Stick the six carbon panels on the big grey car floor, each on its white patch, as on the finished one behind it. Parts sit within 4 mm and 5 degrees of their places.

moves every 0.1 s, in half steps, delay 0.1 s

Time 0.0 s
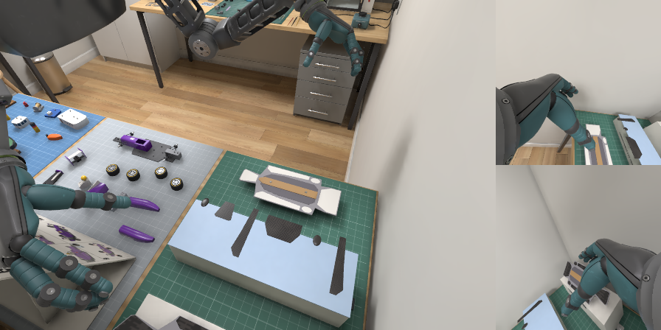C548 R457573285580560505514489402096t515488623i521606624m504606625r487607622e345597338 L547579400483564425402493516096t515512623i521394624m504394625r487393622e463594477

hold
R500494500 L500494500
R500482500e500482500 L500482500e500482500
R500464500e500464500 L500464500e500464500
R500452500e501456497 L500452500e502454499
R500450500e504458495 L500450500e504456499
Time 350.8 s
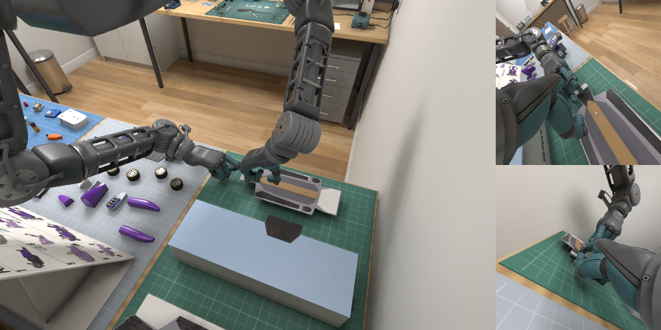C548 R481653375544588482581453466000t533578595i529611621m506540564r490538558e394582323 L505641362511599492589487455015t517474606i517432607m506456574r490460566e533546427

R494502502
R496500501
R497500502
hold
hold
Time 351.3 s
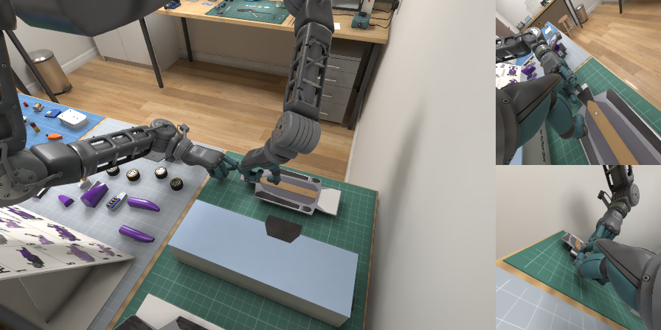C548 R480653376544588482581453466000t533578595i529611621m506540564r490538558e394582324 L505641362511599492589487455015t517474606i517432607m506456574r490460566e533546427

hold
R496492501501500504500 L499498503500488500500
R491482504498500508500i500498500 L496498505498476501500
R479474512494502516500 L493496507499468503500
R471472518489504522500 L491496508499462503500
R461472522482506527500i500501500 L492496510499460503500e512500538
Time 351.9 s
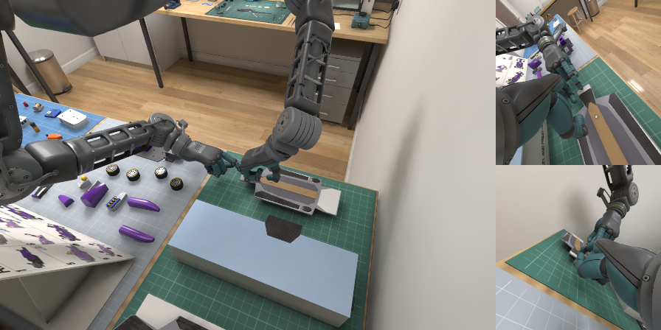C548 R477650377538590480584457466000t533578595i529609622m506540564r490538558e391581324 L504640363511599493594487469015t517474606i517432607m506456574r490460566e535547431

R455472523480506531500 L492496510498460504500e512498538
R452474526478506532500 L491494508498460504500
R455476523478506532500 L491496508498460504500
R461478522480506528500 L492496510499464503500
R468482517483504521500 L495496506499472503500
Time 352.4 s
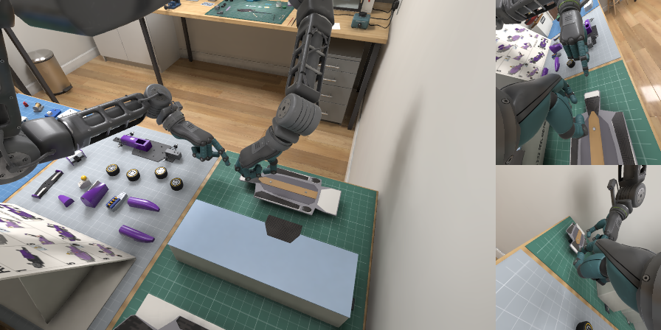C548 R464643382511592462591476467000t533578595i529610621m506540564r490538558e386580335 L502639365510599496599490506015t517474606i517432607m506456574r490460566e537547442

R480490509489502512500 L497498502499484503500
hold
hold
hold
hold
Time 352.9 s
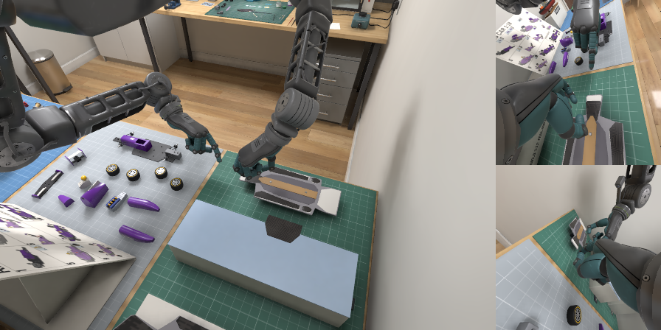C548 R459640384500589454593483467000t533578595i529610621m506540564r490538558e384580341 L501639366509600498598492520015t517474606i517432607m506456574r490460566e537548446

Lt500502504i499496506
Lt501512514i498485515
Lt501524518i498472517
Lt500531513i499469509
Lt500527503
Lt497515498i501491498
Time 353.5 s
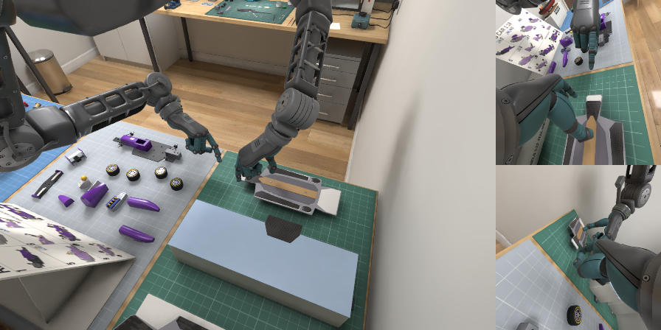C548 R460640384500589454593483467000t533578595i529610621m506540564r490538558e385580341 L501639366509600498598492520064t518506625i515397624m506456574r490460566e537548446

hold
hold
hold
L498500501500490500500t500492502i500508502
L496502505500480500500t500482502i500518502
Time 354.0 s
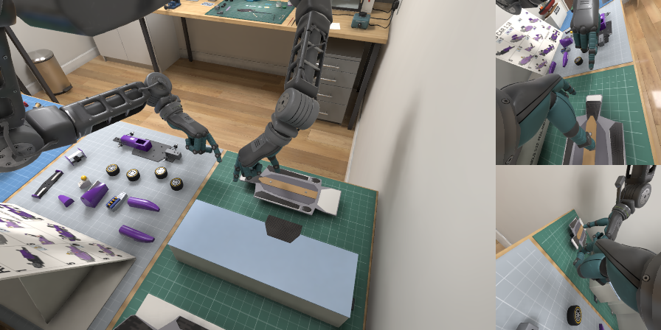C548 R460640384500589454593483467000t533578595i529610621m506540564r490538558e385580341 L501639366509600498598492520071t515512623i515395624m506456574r490460566e537548446

L496504508499472503500
L493504507498466504500t500488500i500512500e503500529
L493504507499464503500t500490500i500509500
L493504507499464503500t500496500i500505500m500500499
R500500500 L493504507499464503500t500495500i500503500m499500500
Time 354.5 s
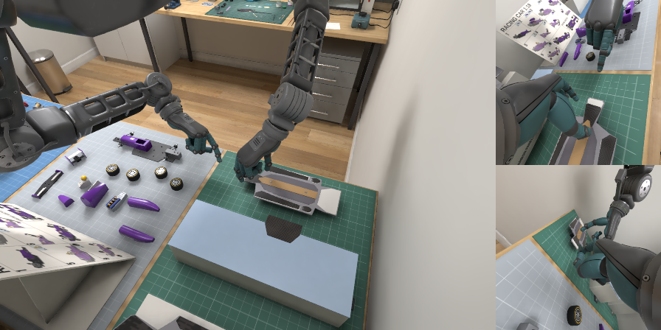C548 R460640384500589454593483467000t533578595i529610621m506540564r490538558e384580341 L500640368507600500588494547039t515491625i515416626m506456574r490460566e538548453

L491504508498464501500t500497500i500503500m500500499
L493502507497464502500t500492499i500507499m500500498r500499498
L494504509498464504500t500499500i500502500m501500500r500499500
L494504509499464503500t500501500i500498500m500500501r500500501
L495504506499464503500
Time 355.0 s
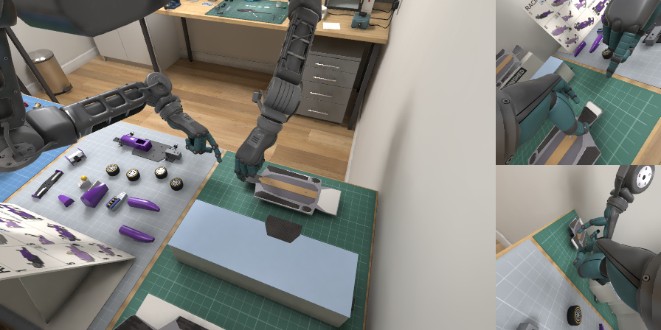C548 R460640384500589455593483467000t533578595i529610621m506540564r490538558e384580341 L498641370504600501567497574031t515485624i515422625m507456573r490459565e536550462

L493504507499464503500
L493504507498466501500
L496504508498468501500
L497502507499474503500
L498500504498486501500
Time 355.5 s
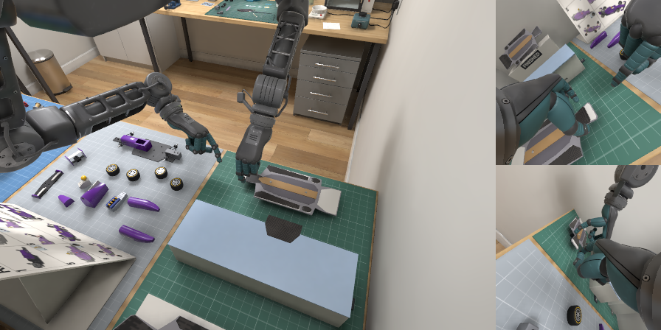C548 R460640384500589455593483467000t533578595i529610621m506540564r490538558e385580341 L496642372501600501542499591035t515487625i515418625m506456574r490460566e531555471

L500500500500496500500
hold
L500500500500500500500
hold
hold
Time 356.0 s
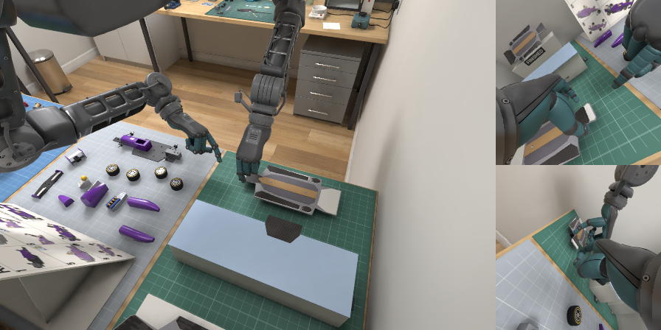C548 R460640384500589454593483467000t533578595i529610621m506540564r490538558e385580341 L496642373501600501538499593035t515487625i515418625m506456574r490460566e529557473

L499508498
L499516498
L498520501498500501500
L500518500
L500514500
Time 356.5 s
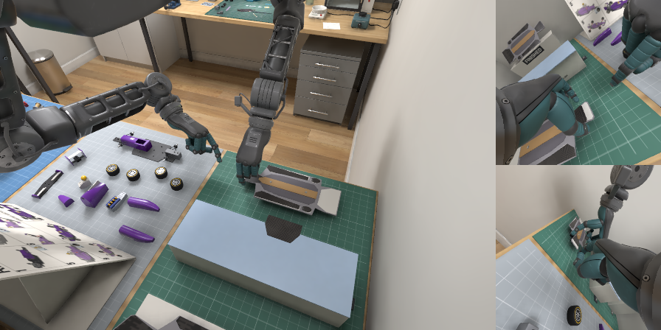C548 R460640384500589454593483467000t533578595i529610621m506540564r490538558e385580341 L496645373500600500538500593035t515487625i515418625m506456574r490460566e528558473

L500510500
L500506500498500501500
hold
L500500500
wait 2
Lt500495500i500511500
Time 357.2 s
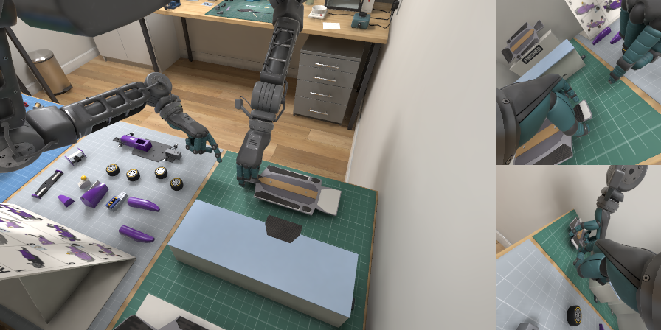C548 R460640384500589454593483467000t533578595i529610621m506540564r490538558e385580341 L496647373500600499538501593035t515487624i515418625m506456574r490460566e528559473

hold
Lt500495500i500505500
L501500502t500496500
Lt500496500
Lt500496500
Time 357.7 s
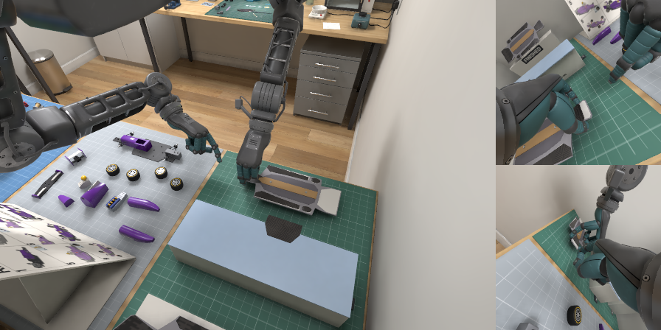C548 R460640384500589454593483467000t533578595i529610621m506540564r490538558e385580341 L496647373500600499538501593026t515481625i515425626m506456574r490460566e528559473

Lt500499499i500504499
Lt500493499i500510499m500500498r500500498
Lt501488497i501515497m500500497r500500497
Lt501485497i502516497m500500497
Lt501484497i502517496m500500497r500500497
Lt501490499i502512498m500500497r500500497
Lt501495499i501508499m500500497
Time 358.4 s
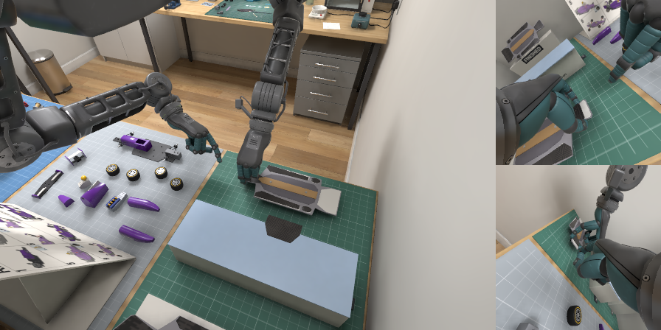C548 R460640384500589454593483467000t533578595i529610621m506540564r490538558e385580341 L496647373500600499538501593022t515478624i515427625m506456570r490460562e528559473

Lt500494499m500500497r500500497
Lm500500497
Lm500500497r500499497
hold
hold
Lm500499499r500499499
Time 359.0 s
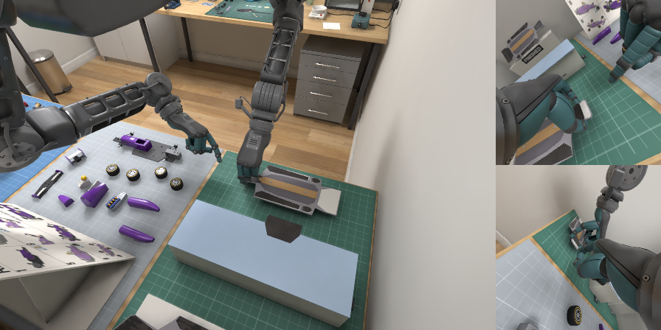C548 R460640384500589454593483467000t533578595i529610621m506540564r490538558e385580341 L496647373500600499538501593022t515479624i515426626m506456565r490459558e528559473

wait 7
L500498500
L500496500
L500494500
L500494500
Lt501494499
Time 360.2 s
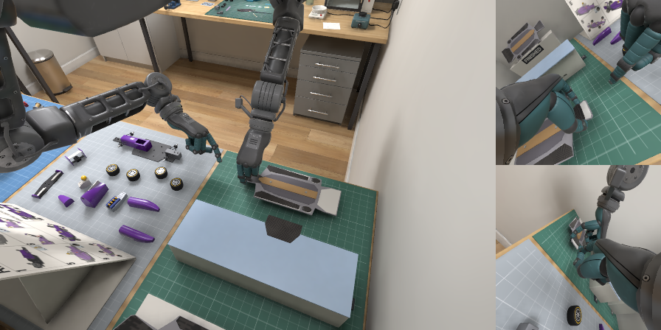C548 R460640384500589454593483467000t533578595i529610621m506540564r490538558e385580341 L496646372500600499538501593022t515478624i515427626m506455564r490458557e528558473

hold
Lt501495499i501508498r500499500
Lt501494499i501509498m500500499r500499499
L499502503503500498500t501495499i501507498m500501500r500499500
L499502503509500496500t500500501i500502500m500501504r500501504
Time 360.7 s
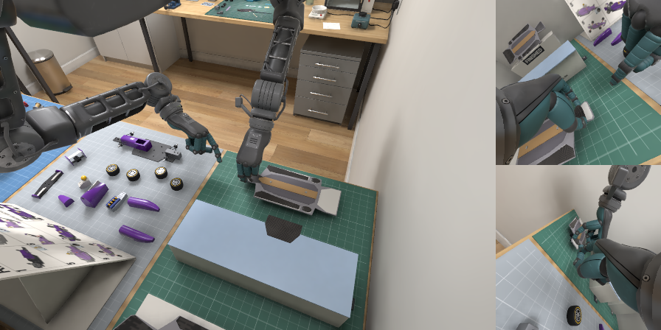C548 R460640384500589454593483467000t533578595i529610621m506540564r490538558e385580341 L496645372500600499538501593014t515473623i516433624m506455564r490457557e528558473

L498500501511500495500t500504501i500497501m500500506r500501505
L500498500511500495500t499506501i499496501m500500506r500503507
L500500500509500496500t500505501i499496501m500499504r500502506
Li499496501m500499503
Lm500500502
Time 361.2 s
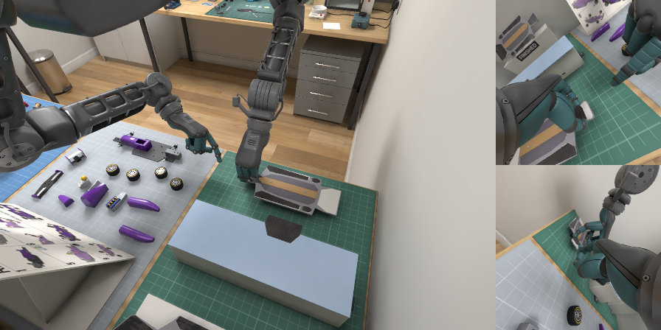C548 R460640384500589454593483467000t533578595i529610621m506540564r490538558e385580341 L496644372504600508538491592019t515477624i515431625m506456571r490460565e528559470

Li499495501m500500502
hold
L500500500506500498500i499495501m500500502e507496488
L501496497513500494500
L498494494519500492500m500501501
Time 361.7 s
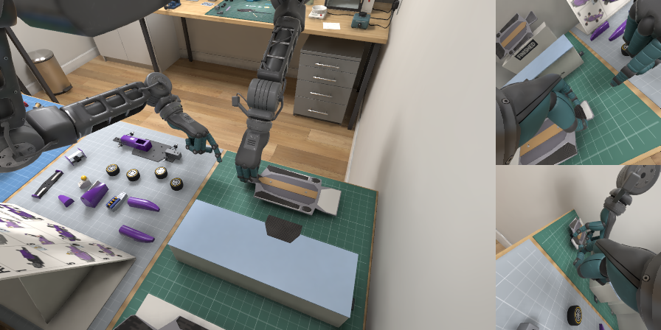C548 R460640384500589454593483467000t533578595i529610621m506540564r490538558e385580341 L496644373505599511538488592020t515478625i515429625m506456573r490460566e529558469

L500492493523500491500
L500492493525500490500
L499494496525500490500i500501500
L499498498519500492500i500503500
L499498498509500496500
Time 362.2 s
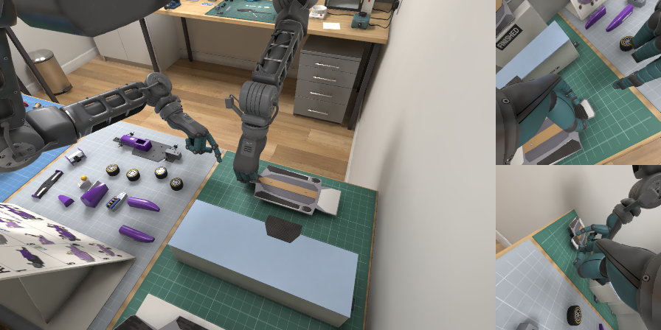C548 R460640384500589454593483467000t533578595i529610621m506540564r490538558e385580341 L496642372513594531536466587021t515478625i515426626m506457574r490460566e530559458

hold
Li501502499
Li501503499
hold
L501498502i500503499
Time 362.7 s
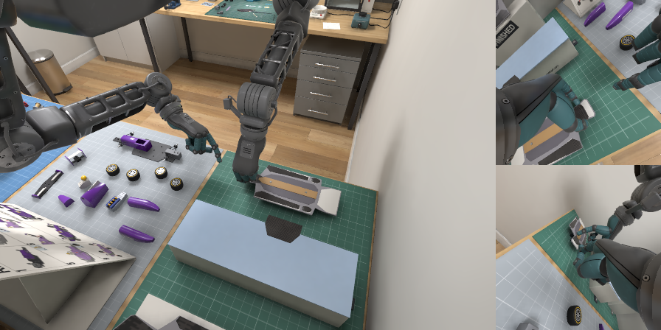C548 R460640384500589454593483467000t533578595i529610621m506540564r490538558e384580341 L496642372514593533536464586021t515478625i515427626m506457574r490460566e530559456

L501498504i500503499
L501496504i500501500
L501498504i500500501
L502498503
L501500504
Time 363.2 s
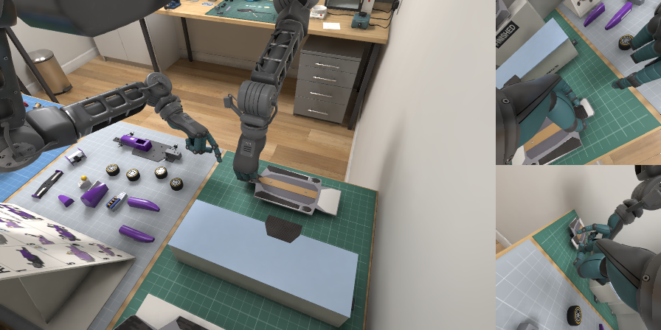C548 R460640384500589454593483467000t533578595i529610621m506540564r490538558e384580341 L496642373514593533536464586020t515478625i515429626m506457574r490460566e531558457

L502502506
hold
hold
Li500499500
hold
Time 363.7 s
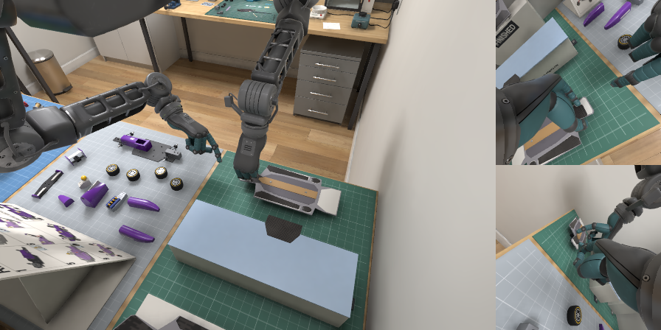C548 R460640384500589454593483467000t533578595i529610621m506540564r490538558e384580341 L496642374514593533536464586019t515478625i515429626m506457574r490460566e531558457

Li499499499
L499502498t500494500i500501500
L499504496i500501500
L498506494t500494500i500499500
L498506494t500495500i500498500
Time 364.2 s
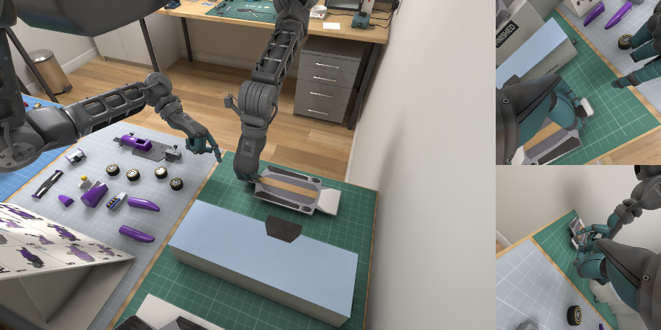C548 R460640384500589454593483467000t533578595i529610621m506540564r490538558e385580341 L496642373514593533536464586014t515473625i515431625m506457574r490460566e531558457

L498506494t500495500
L498506494t500495499
L497506495t500495500
L497506495t499496500
L497506495
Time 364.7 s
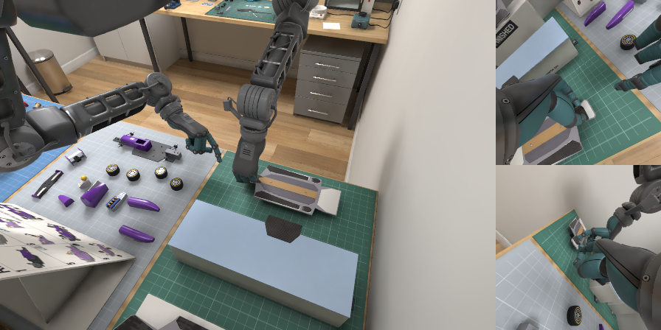C548 R460640384500589454593483467000t533578595i529610621m506540564r490538558e385580341 L496643371514593533536464586006t515466624i516433624m506457574r490460566e530559455

L497504495t500496500
L497504495t500495500
L495504493
Lt500495500
Lt500498499i499497501
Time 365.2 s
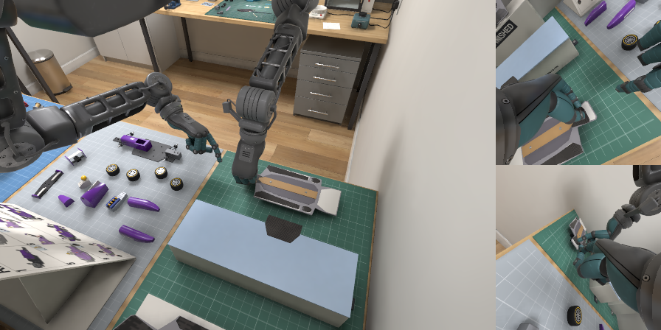C548 R460640384500589454593483467000t533578595i529610621m506540564r490538558e385580341 L495644370514593533536464586000t515460625i516436624m506457574r490460566e530560454

Lt501495497i500501500m500500498r500499498
Lt501490496i500506499m500500497r500500497
Li501506499m500500497r500500497
L500502500m500500497r500500497
Lm500500497r500500497
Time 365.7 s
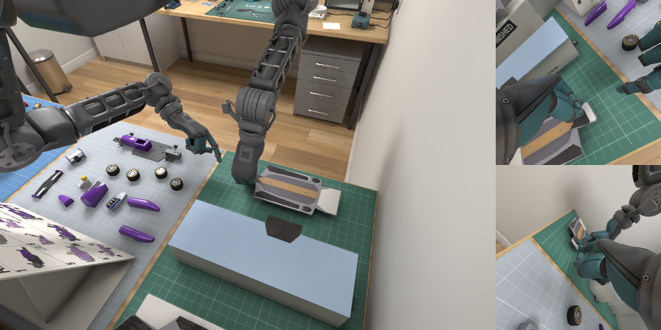C548 R460640384500589454593483467000t533578595i529610621m506540564r490538558e384580341 L495644370514593533536464586000t516452622i516439623m507457571r490460563e529560453

Li500504499m500500497
Lm500500497r500500497
Lt500496498m500500497
Li500504499m500500497r500499497
Lt501495498m500500497
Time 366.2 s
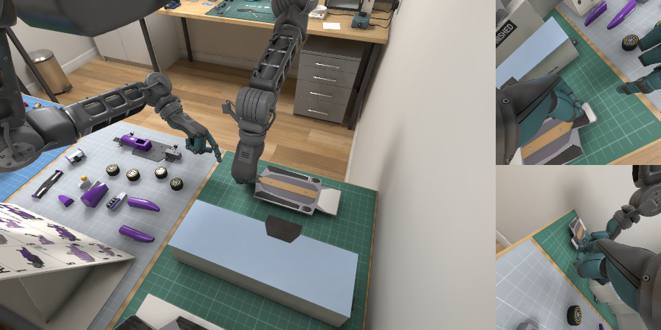C548 R460640384500589454593483467000t533578595i529610621m506540564r490538558e384580341 L495644370514593533536464586000t516452622i516440624m507457566r490460559e529560453

L501500502m500499498r500499498
L501498502m500499498r500499499
L502498503m500499499r500499499
L501498502i501505499m500499499r500499499
Lr500499499
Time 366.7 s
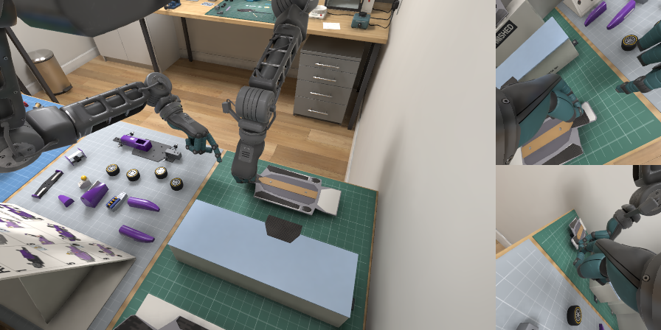C548 R460640384500589454593483467000t533578595i529610621m506540564r490538558e385580341 L495644370514593533536464586000t516451622i516440624m507456563r490458556e530560454

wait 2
Lt500498499i500503499
Lt500499500i499500500
Lt500501500i500498500
Lt500501500
L501500502497500499500
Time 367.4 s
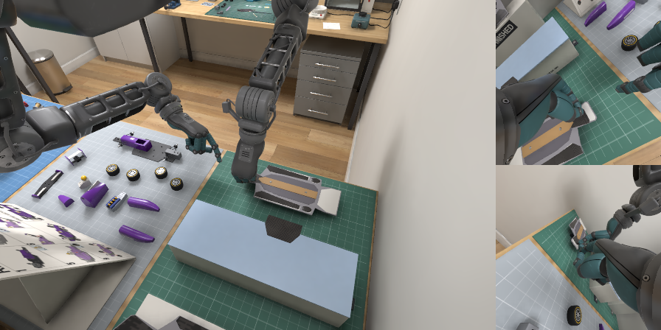C548 R460640384500589454593483467000t533578595i529610621m506540564r490538558e385580341 L495643370514593533536464586000t516452622i516439624m507455563r490457556e530560454

L501500504492500503500
L502500506489500505500
L503500508487500506500i500501500
L503502508487500506500
L503502508487500506500
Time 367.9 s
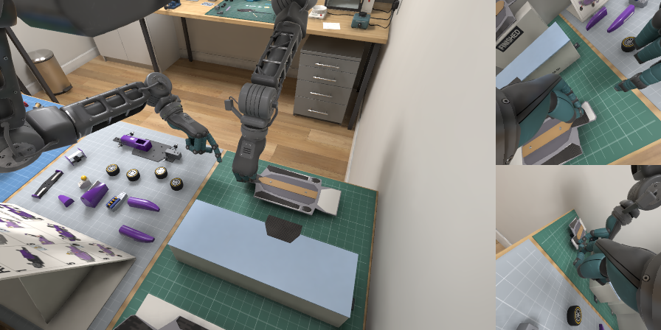C548 R460640384500589454593483467000t533578595i529610621m506540564r490538558e384580341 L495643371511596525537473589000t516453622i516438624m507455563r490457556e530559460

L502502506491500504500
hold
hold
hold
hold
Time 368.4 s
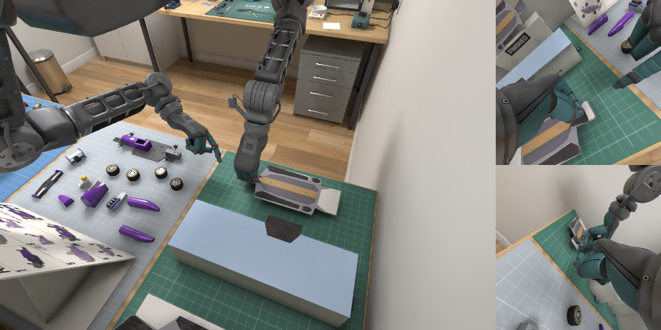C548 R460640384500589454593483467000t533578595i529610621m506540564r490538558e384580341 L496643372508598520537479590000t516453622i516438624m507455563r490457556e529559463

L501504502
hold
L501504502
hold
hold
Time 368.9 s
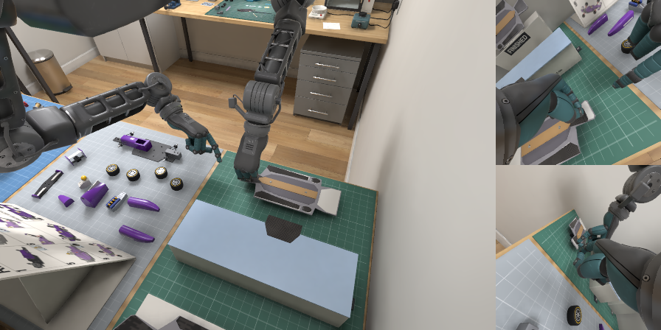C548 R460640384500589454593483467000t533578595i529610621m506540564r490538558e385580341 L496644372508598520537479590000t516453622i516439624m507455563r490457556e529559463

Lt500503502i499494501m499502512r500503511
Lt500502501i500500501m499502511r500503510
Lt501496498i501506499m500501506r500501505
Lt501490495i501511497m500500497r500499497
Lm500500497r500500497
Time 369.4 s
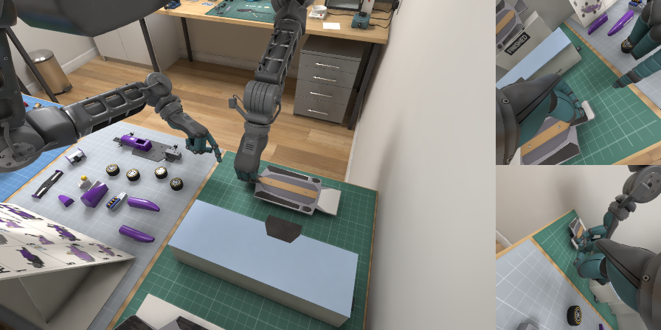C548 R460640384500589454593483467000t533578595i529610621m506540564r490538558e385580341 L496644372508598520537479590000t516454623i516439624m506457572r490460564e529559463

Lt500492497i501510497m500500497r500500497
Lm500500497r500500497
Li502510497
Lt501492497m500500497r500499497
Lm500500497
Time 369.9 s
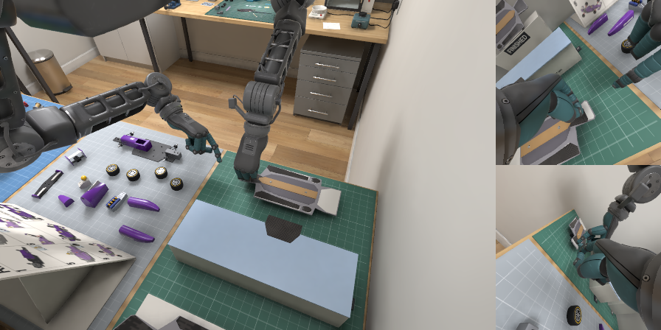C548 R460640384500589454593483467000t533578595i529610621m506540564r490538558e385580341 L496644372508598520537479590000t515452622i516440624m506457567r490459559e529559463

Lr500499498
Li501511496m500499498r500499499
Lr500499499
Lr500499499
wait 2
L501500502
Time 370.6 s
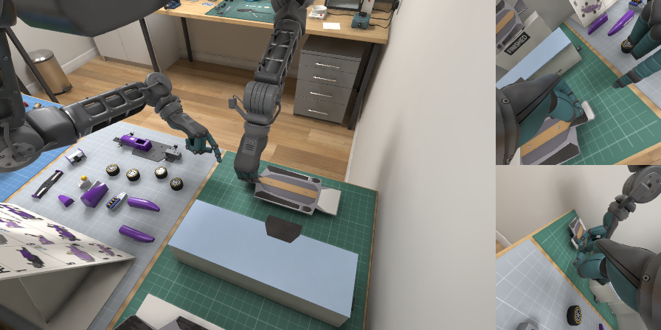C548 R460640384500589454593483467000t533578595i529610621m506540564r490538558e385580341 L496644372508598520537479590000t516452622i516440624m506456563r490457556e529559463

L501498502
L501496502
L503494501
Lm500499499
L503492501
hold
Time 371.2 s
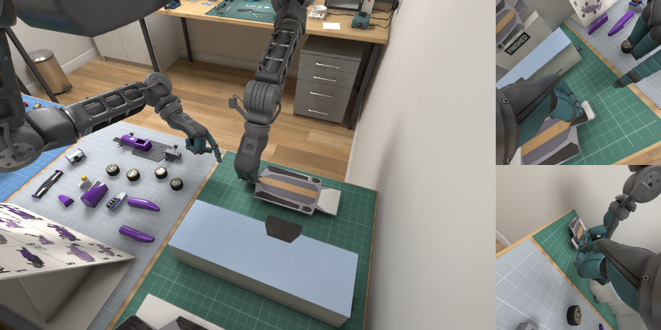C548 R460640384500589454593483467000t533578595i529610621m506540564r490538558e385580341 L496644372508598520537478590000t515452622i516440624m506456563r490457556e529559463

L502494499
Lt501493497i502512496
hold
L502496499498500501500
L502496499503500508500
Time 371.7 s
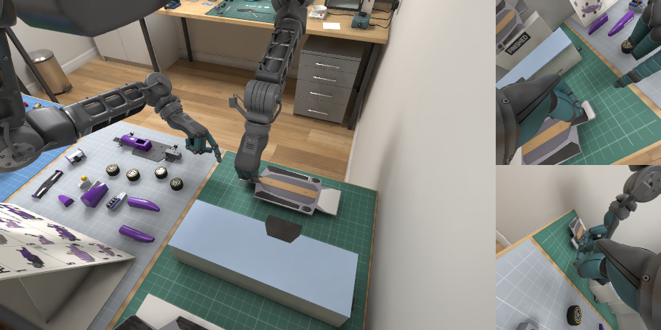C548 R459640384500589454593483467000t533578595i529610621m506540564r490538558e384580341 L496643372508598520537478590000t515451622i516440624m506455562r490457556e530559463

L504496499505500514500e512486489
L506498498507500517500
L507500500507500517500
L507500500507500517500
L507500500509500516500
